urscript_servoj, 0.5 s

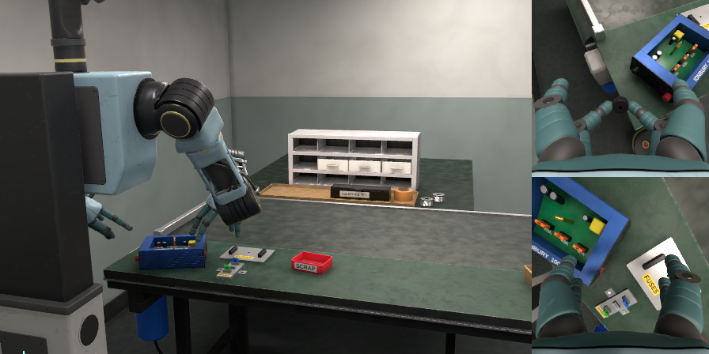R joints 30 11 -29 80 36 -93 64, 511 -94 83, 3 25 -97, 81 -57 -13, 112, tips 19 -66 131, 19 67 131, -19 66 131, -19 -66 131. L joints -18 53 -22 128 19 -42 115, 420 194 101, 64 -30 -71, -43 -90 0, 112, tips 19 75 127, 19 -75 127, -19 -18 130, -19 18 130. Torso joints 742. Base. Camera -918 -730 591, 92 31 -22, 31 -95 -2
servoj([0.5215, 0.1931, -0.5063, 1.3975, 0.6224, -1.6290, 1.1212]) # right
rq_move(0) # right
set_thumb([0.019, -0.066, 0.131]) # right
set_index([0.019, 0.067, 0.131]) # right
set_middle([-0.019, 0.066, 0.131]) # right
set_ring([-0.019, -0.066, 0.131]) # right
servoj([-0.3092, 0.9221, -0.3841, 2.2257, 0.3230, -0.7295, 2.0128]) # left
rq_move(0) # left
set_thumb([0.019, 0.075, 0.127]) # left
set_index([0.019, -0.075, 0.127]) # left
set_middle([-0.019, -0.018, 0.130]) # left
set_ring([-0.019, 0.018, 0.130]) # left
set_torso([0.742])
set_base([0.000, 0.000, 0.0000])

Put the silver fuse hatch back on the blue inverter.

servoj([0.5959, 0.1390, -0.4366, 1.2244, 0.4237, -1.6608, 1.6083]) # right
set_index([0.019, 0.066, 0.131]) # right
set_ring([-0.019, -0.066, 0.132]) # right
servoj([-0.3093, 0.9225, -0.3836, 2.2266, 0.3233, -0.7301, 2.0131]) # left
set_middle([-0.019, -0.001, 0.123]) # left
set_ring([-0.019, 0.001, 0.123]) # left
